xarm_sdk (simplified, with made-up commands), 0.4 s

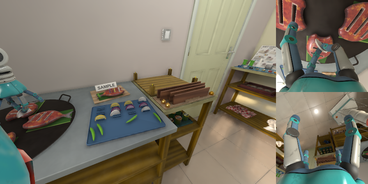R 301 -379 424, 0 0 -100, 0 100 0, 126, tips 0 -73 123, 72 0 123, 0 72 123, -72 0 123. L 100 642 76, 0 0 -100, -49 87 0, 0, tips 0 7 122, 76 0 121, 0 -6 123, -76 0 122. Base. Head 40 27. Camera 146 59 333, 68 57 -45, 64 -77 0
right.set_servo_cartesian([300.7, -379.0, 423.8, 180.0, -0.1, -180.0])
right.set_gripper_position(850)
right.move_thumb(0.0, -72.6, 123.2)
right.move_index(72.4, 0.0, 123.3)
right.move_middle(0.0, 72.4, 123.3)
right.move_ring(-72.4, 0.0, 123.3)
left.set_servo_cartesian([99.7, 641.8, 76.4, -180.0, 0.1, -151.0])
left.set_gripper_position(0)
left.move_thumb(0.0, 6.8, 122.2)
left.move_index(75.6, 0.0, 121.4)
left.move_middle(0.0, -6.5, 122.5)
left.move_ring(-76.2, 0.0, 121.6)
base.move(0.0, 0.0, 0.0)
head.move(40.0, 27.0)

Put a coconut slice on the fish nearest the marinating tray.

right.set_servo_cartesian([300.6, -378.9, 423.8, 180.0, -0.1, -180.0])
right.move_index(72.3, 0.0, 123.3)
left.set_servo_cartesian([-3.0, 679.8, 73.8, -180.1, 0.1, -135.9])
left.move_thumb(0.0, -0.5, 117.9)
left.move_index(75.2, 0.0, 121.6)
left.move_middle(0.0, 4.5, 116.0)
left.move_ring(-75.8, 0.0, 121.7)
